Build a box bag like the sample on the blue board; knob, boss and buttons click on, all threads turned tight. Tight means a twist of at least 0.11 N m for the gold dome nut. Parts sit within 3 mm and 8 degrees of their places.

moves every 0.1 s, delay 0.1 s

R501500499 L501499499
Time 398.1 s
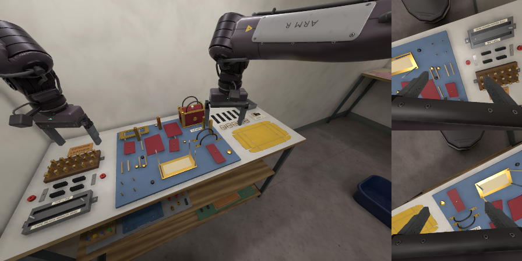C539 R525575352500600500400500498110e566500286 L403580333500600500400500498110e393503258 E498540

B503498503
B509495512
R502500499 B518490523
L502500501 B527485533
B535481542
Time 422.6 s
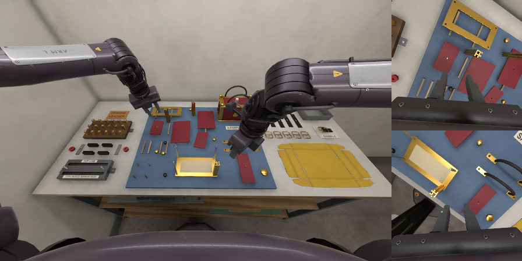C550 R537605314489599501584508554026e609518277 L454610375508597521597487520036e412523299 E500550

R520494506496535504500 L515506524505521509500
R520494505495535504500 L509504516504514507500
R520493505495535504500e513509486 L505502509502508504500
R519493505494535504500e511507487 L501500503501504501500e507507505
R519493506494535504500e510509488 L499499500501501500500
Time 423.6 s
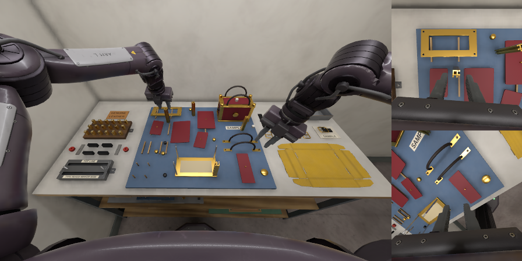C550 R560598322475597502566519428026e622530260 L460614386503596526599500489036e422526304 E500550

R519493505491534504500
R519494505491533504500
R518494505491531504500
R514495505492526504500
R511496503493520503500
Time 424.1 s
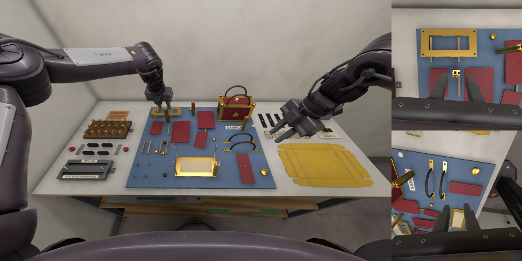C550 R571595325468595503509507401026e625534256 L460613386503596526599500489036e421526304 E500550

R507497501495513502500
R503497500498508501500
R501498500499504500500
hold
hold
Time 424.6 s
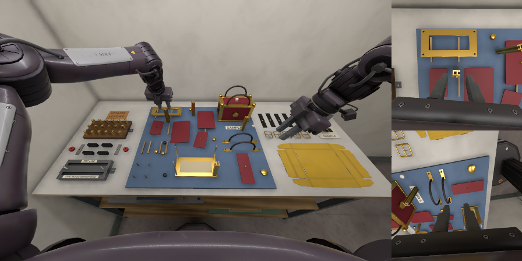C550 R574594326466594503490500401026e625535255 L460613386503596526599500489036e421526304 E500550

hold
hold
R498499498 L498500498
R497499499 L497500498
L497500499
hold
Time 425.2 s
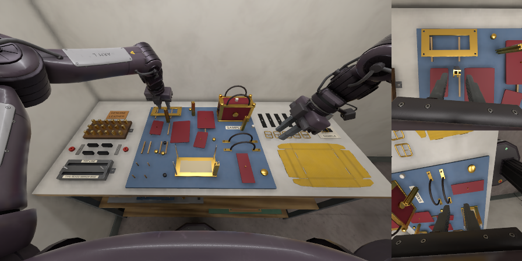C550 R573594327466594503490500400026e625535256 L459614386503596526599500489036e421526304 E500550

hold
R499499498
hold
L499500498500499500500
L499501498500498500500
L500503499500498500500
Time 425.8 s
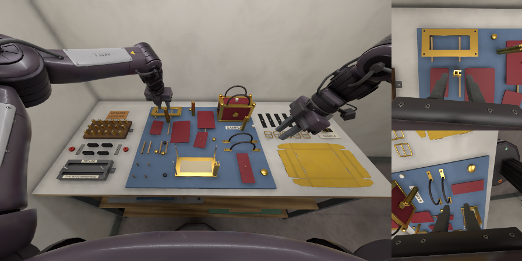C550 R573594326466594503490500400026e625535256 L459614386502596526600500491036e421526304 E500550

L500506499500497500500
R499499499 L500510500
L500513502500498500500
L499518503
L499519504
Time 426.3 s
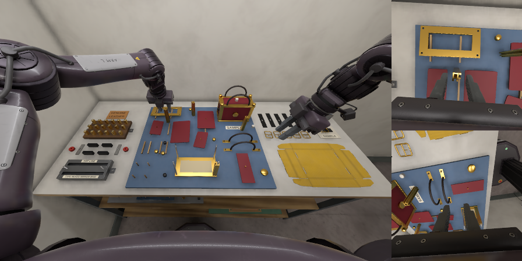C550 R573594326466594503490500400026e625535256 L460621387501597526600500495036e424530306 E500550

L499518504e506519506
Re498495502 L499514503e505519506
L499510501e505513504
L499504500e504506502
Le505503502
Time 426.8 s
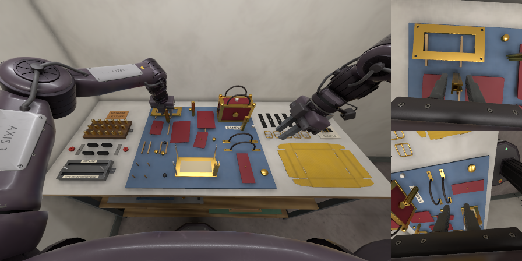C550 R573594326466594503490500400026e625534255 L460628389501597526600500495036e425536308 E500550

L499500498
hold
L499500499500500499464
hold
L499499498500500500500
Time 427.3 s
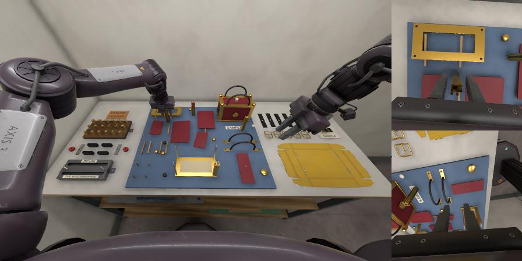C550 R573594326466594503490500400026e625534255 L460628389502597526600500494035e425536308 E500550

hold
hold
L499499499
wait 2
L499495498
L499488498
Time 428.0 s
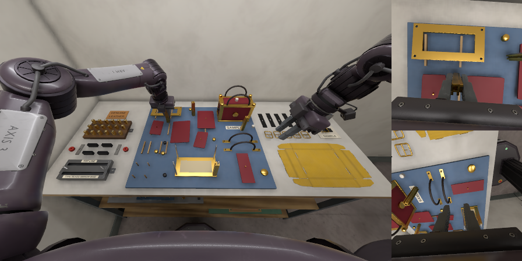C550 R573594326466594503490500400026e625534255 L460628389501597526600500494017e425536308 E500550

L499479498
L499472496
L502469488
L506470478
L510473465
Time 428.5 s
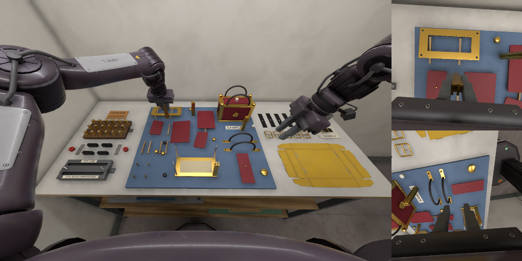C550 R573594326466594503490500400026e625534255 L461615386502596526600500494017e420528304 E500550

L513476455499499500500
L515477450
L516477449500499500500e487483487
L516478448500499500500e490483487
L516478448499499500500e495480487
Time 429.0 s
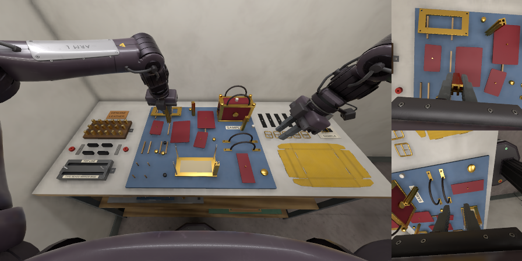C550 R573594326466594503490500400026e625534255 L468603364501596527600500496017e412520298 E500550

L516478449499498500500e500475485
L516478449e504471483
L514481452e504477485
L512486459499499500500e505481487
L508498473e507486492
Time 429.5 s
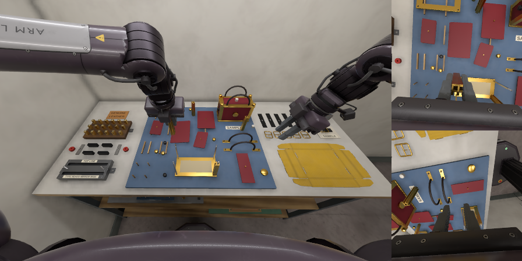C549 R573594327466594503490500400026e625534256 L477591334500596527600500498017e411505288 E500550

L504507486e506494499
L501510495e503501503
L499508499
hold
L499500498
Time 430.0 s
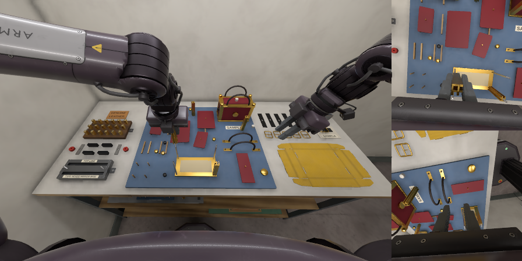C550 R573594327466594503490500400026e625534256 L479594329500597526600500499017e412504287 E500550

hold
hold
hold
L499501499
L498502499
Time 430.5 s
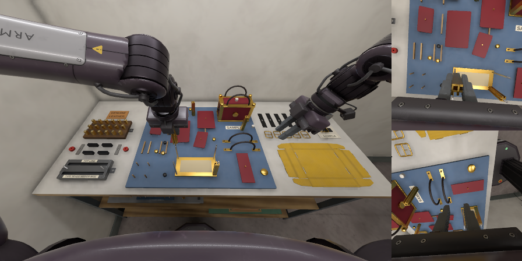C549 R573594327466594503490500400026e625534256 L479594329500597526600500499017e412504288 E500550

L498503499
L498504498
L499505498
L499505499
L499505499
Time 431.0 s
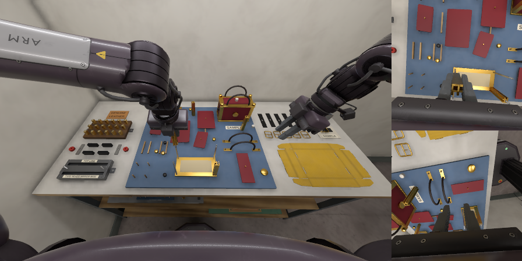C549 R573594327466594503490500400026e625534256 L479597329500597526600500499017e412505289 E500550

L499504499
L499503499
L499503499
hold
hold
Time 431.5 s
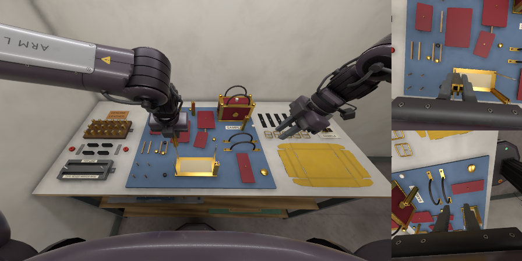C549 R573594327466594503490500400026e625534256 L479599329500597526600500499017e413506290 E500550

hold
L499501499
L499504499
L499509499
L499514498
L499519498
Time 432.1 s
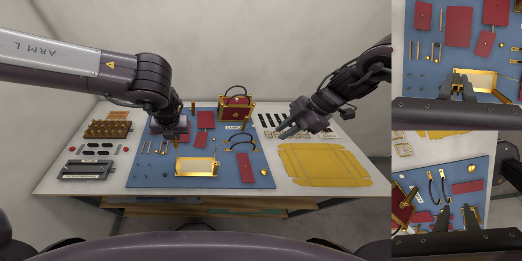C549 R573594327466594503490500400026e625534256 L479602329500597526600500499017e413507291 E500550

L498523499
L499527499e506511511
L499528499e507511511
L499527499e506513511
L499524499e505513510
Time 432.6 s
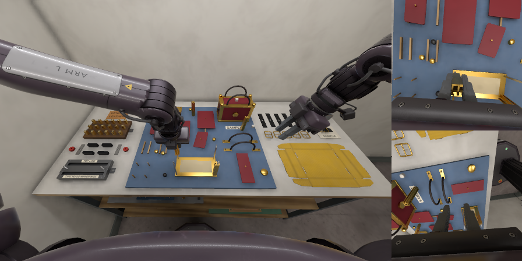C549 R573594327466594503490500400026e625534256 L479618329500597526600500499017e416514297 E500550

L499520499
L499516499
L499510499
L499505499
L499502499
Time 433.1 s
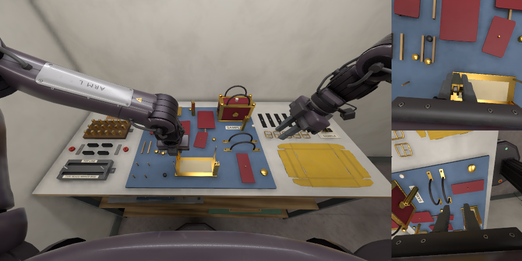C549 R573594327466594503490500400026e625534256 L479626329500597526600500499017e418518300 E500550

L499500499500500500510
hold
hold
hold
hold
hold
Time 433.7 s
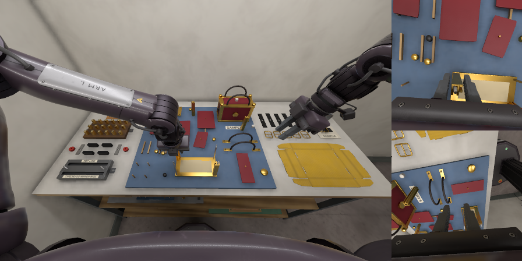C549 R573594327466594503490500400026e625534256 L479626329500597526600500499027e418519300 E500550

hold
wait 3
R498500502499503499510 L499495497
R497502506498506498500 L499490496
R496505512496512497500 L499482494
R494508519494518496500 L499474492
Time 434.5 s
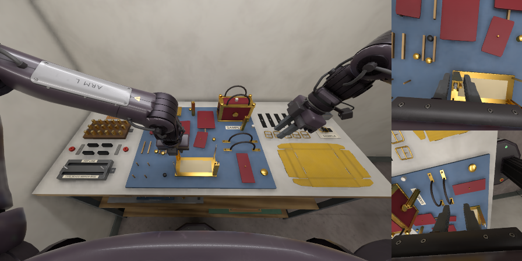C549 R573595329468595503483498401026e624533258 L479623328500597526600500499027e417517299 E500550

R492511526492524495500 L496471492500498499500
R491513532492529494500 L493472493499495497500e485487485
R491514535492533493500 L483477495498487494500
R491515535492534492500 L474482497496480490500
R489515535493534492500e465491539 L467486499495474488500
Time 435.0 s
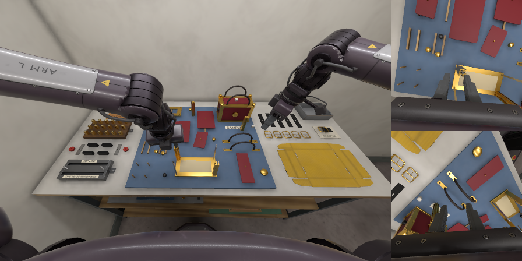C549 R569603346480598502435488425036e614528275 L474609325503597524599493513027e408511291 E500550

R489514536495535492500e461491537 L463489500493470487500
R492513535497534492500e460498535 L462490501492469487500
R493513532497532493500 L462489501492469488500
R494511527498528494500 L463489501491470488500
R495509521499522495500 L464489501490470489500
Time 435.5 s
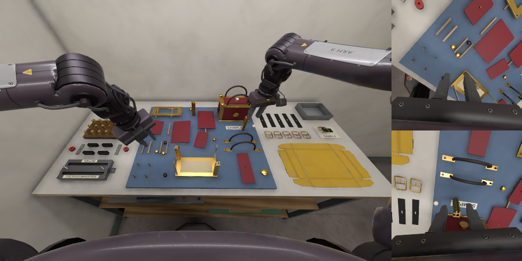C550 R565611366495600500402495480036e595526294 L454603326516597516571477566027e385521274 E500550

R497506514500515496500 L463489500489469490500e482516476
R499503507501509498500 L463489500488469490500e486513478
R500501502501504499500 L465489501487471491500
L468490501488473492500
L473491501489477494500
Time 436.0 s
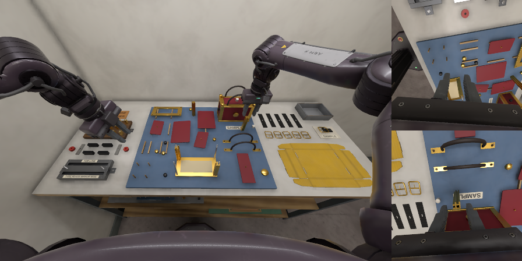C550 R563613372500600500400500501036e585529301 L432597327530595506513489599027e373532258 E500550

L478493500491482496500
L486495500494489498500
L492497499496494499500
L497498499498497499500
L500499499500499500500
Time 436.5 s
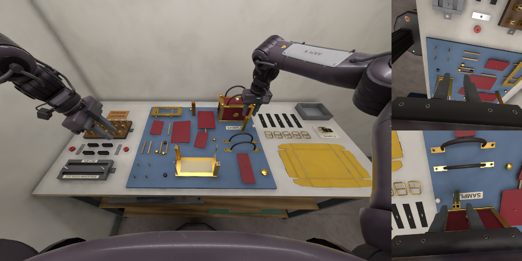C550 R563613372500600500400500500036e585529301 L424594328535594502492500600027e372533257 E500550

hold
hold
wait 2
R502499499 L502499499
R503500499 L503499499
R503500498
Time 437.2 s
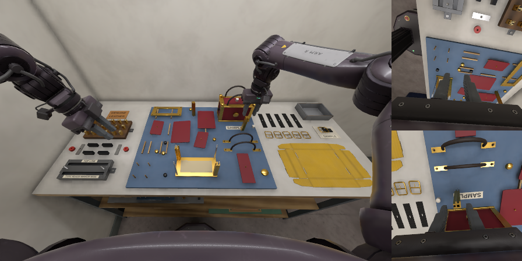C550 R564613372500600500400500500036e585529301 L425594328534594503492500600027e372533257 E500550

hold
hold
hold
R500500499
R500501499
R499503499
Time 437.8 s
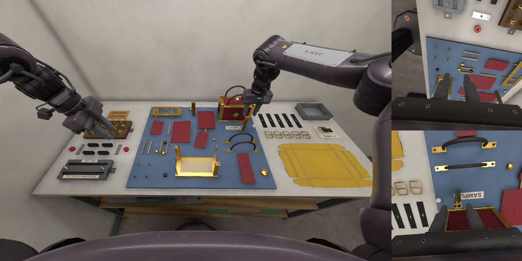C550 R564614372500600500400500500036e585530301 L425594328534594503492500600027e372533257 E500550

R499505500500499500500
R500509500
R500513500
R500517499
R501520498
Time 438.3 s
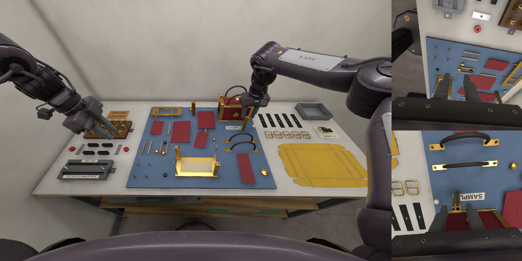C550 R563619373500600500400500499036e584532302 L425594328534594503492500600027e372533257 E500550

R501520498
R501517499
R500512499
R500506498
R501502498
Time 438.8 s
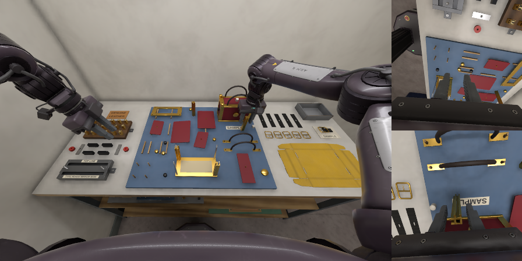C550 R563628373500600500400500499036e584537303 L425594328534594503492500600027e372533257 E500550

hold
R501500498
R501500498500500500464
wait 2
R500499499
hold
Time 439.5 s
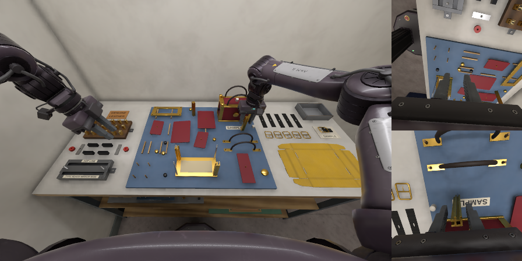C550 R563629373500600500400500499021e584538303 L425594328534594503492500600027e372533257 E500550

hold
hold
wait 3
R501495498
R501489498
R500479498
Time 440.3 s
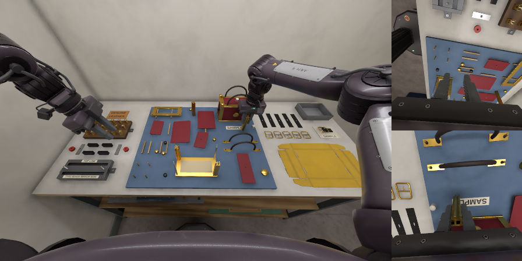C550 R563627373500600500400500499017e584537303 L425594328534594503492500600027e372533257 E500550

R499472496500499500500e495485499
R491471491500495500500e497482497
R482474484500490500500e500484496
R470479476500484500500e499480494
R461483469499479500500e496478493
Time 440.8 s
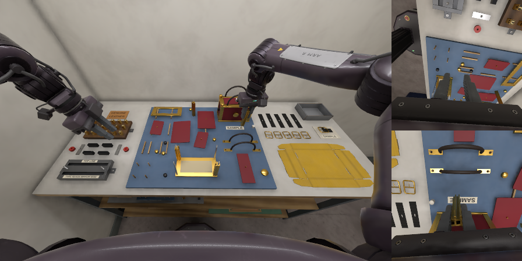C550 R557614368500600501401500488017e586529301 L425595328534594503492500600027e372533257 E500550

R457485465499477500500e495483495
R456485465500476501500e494486497
R456485466500476501500e489484497
R457485465499477500500e483480497
R457486465499477500500e481481498
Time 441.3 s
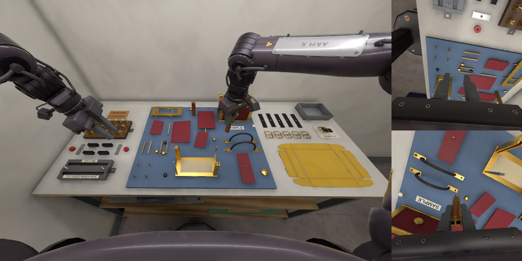C550 R533605350500600501416501446017e584518297 L425594328534594503492500600027e372533257 E500550

R456486465500476501500e480485499
R456485465500476501500
R457485465500477500500
R457485466500477500500
R456485465499476500500
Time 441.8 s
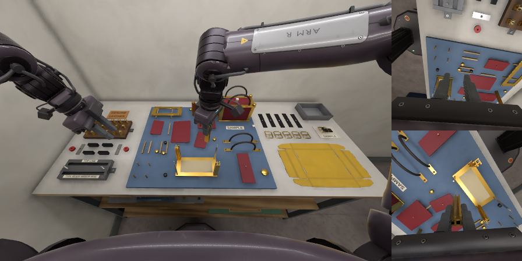C550 R505597329500600501453501412017e570508296 L425594328534594503492500600027e373533257 E500550

R456486465499476500500e468488497
R457486466500477501500e468487494
R461488468500479501500
R467492472500482500500
R478501482500488500500
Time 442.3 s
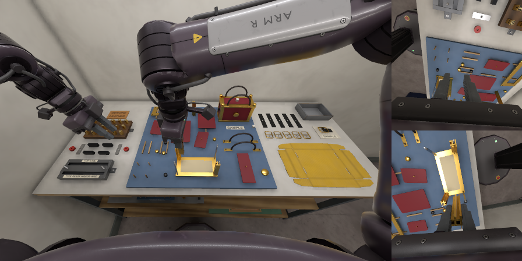C549 R484590313501600500490500401017e557503294 L425594328534594503492500600027e373533258 E500550

R489508491500494501500
R497509497
R501507499
R502504498500500500500
hold
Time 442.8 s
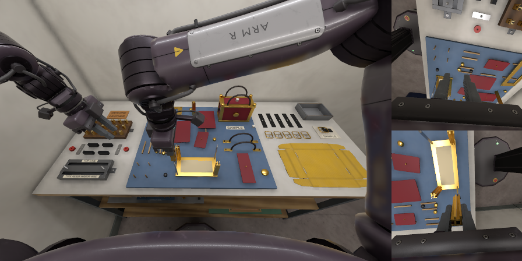C550 R479594310500600500498500400017e551504295 L425594328534594503492500600027e373533258 E500550

hold
hold
hold
hold
R502499500
hold
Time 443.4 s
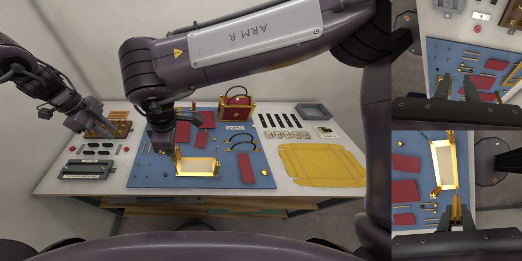C549 R479594310500600500498500400017e551504295 L425594328534594503492500600027e373533258 E500550

hold
R501499499
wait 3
R502501499
R502503499
R502504499
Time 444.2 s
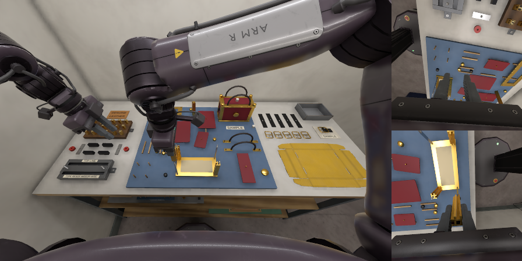C549 R479595310500600500498500400017e551504295 L425594328534594503492500600027e373533258 E500550

R502505499
R501505498
R501505498
R501505499
R501504499500500501500
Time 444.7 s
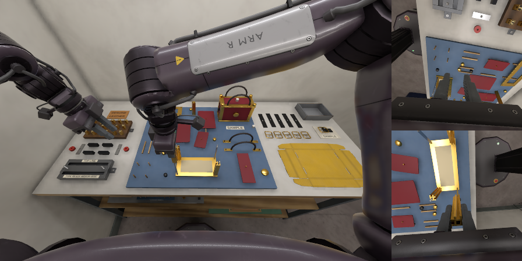C549 R480598310500600500498500400017e551506296 L425594328534594503492500600027e373533258 E500550

R501503499
hold
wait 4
R501499498
hold
hold
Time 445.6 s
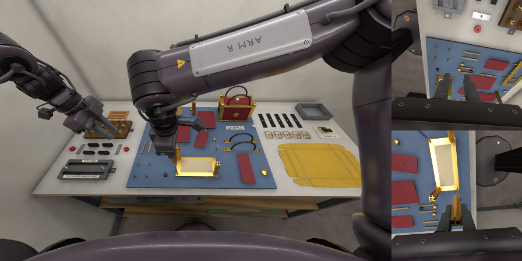C549 R479599310499600500498500400017e551506297 L425594328534594503492500600027e373533258 E500550

hold
R501502499
R501505499
R501509498
R501514498
R501519499e494507504
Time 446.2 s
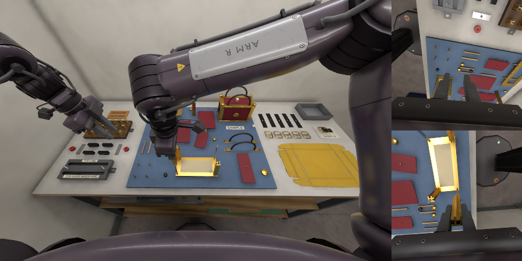C549 R479602310499600500498500400017e550509298 L425594328534594503492500600027e373533258 E500550

R501524499
R501527499
R501528499
R501527499
R501524499
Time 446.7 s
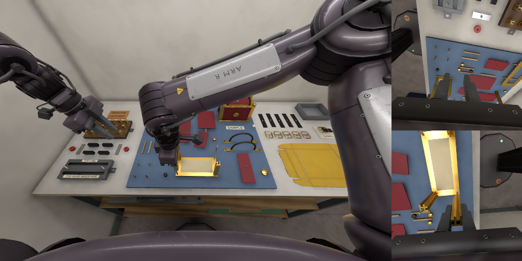C549 R479615310500600500499500400017e548514301 L425594328534594503492500600027e373533258 E500550

R501520498
R501516498
R501510499
R501506499
hold
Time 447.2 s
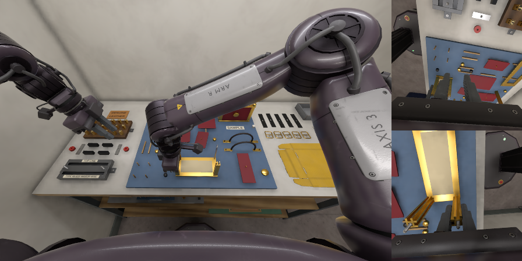C550 R479626310500600500498500400017e546520304 L425594328534594503492500600027e373533257 E500550

R501500499500500500510
hold
hold
hold
hold
hold
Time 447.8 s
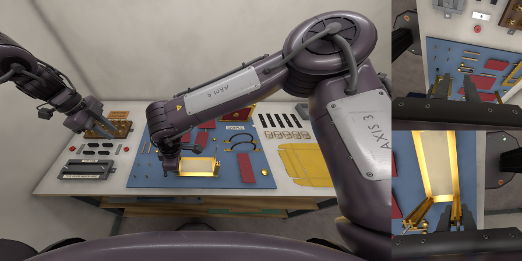C549 R479627310500600500498500400027e545521304 L425594328534594503492500600027e373533258 E500550

hold
hold
R501495499e498495498
R501489499
R502481498 L501499498
R502474498
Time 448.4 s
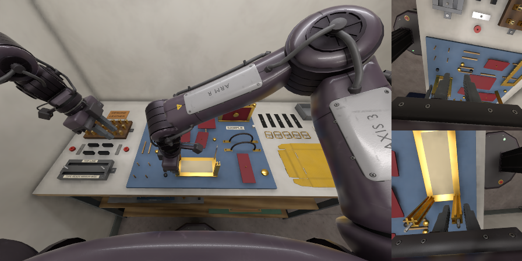C549 R479624310500600500499500400027e546518303 L425595328534594503492500600027e373533257 E500550

R501469499
R501467499
R501466499
R501468499e503483489
R501480499
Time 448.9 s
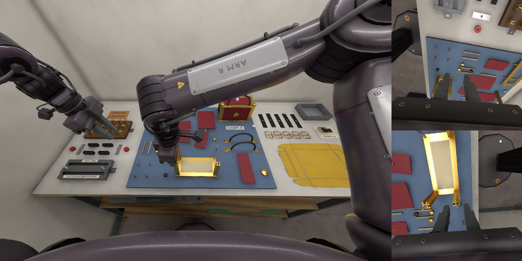C549 R479608310499600500498500400027e550511300 L425595328534594503492500600027e373533258 E500550

hold
hold
hold
hold
B500500499
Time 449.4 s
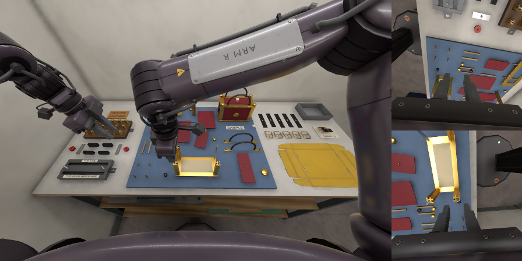C549 R479603310500600500498500400027e550508297 L425594328534594503492500600027e373533258 E500550

B500500490
B500500474
B500500458
B500500446
B500500439
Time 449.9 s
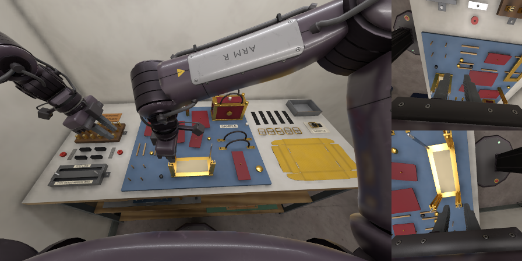C549 R480603310500600500498500400027e553508296 L426594328534594503492500600027e374533261 E500550

B500500438
B500500443
B500500454
B500500469
B500500487
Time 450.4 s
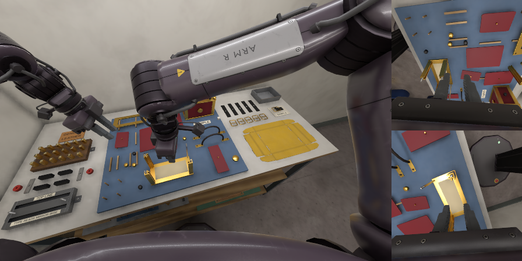C550 R479603310499600500498500400027e550508297 L425594328534594503492500600027e372533257 E500550

hold
hold
hold
hold
hold
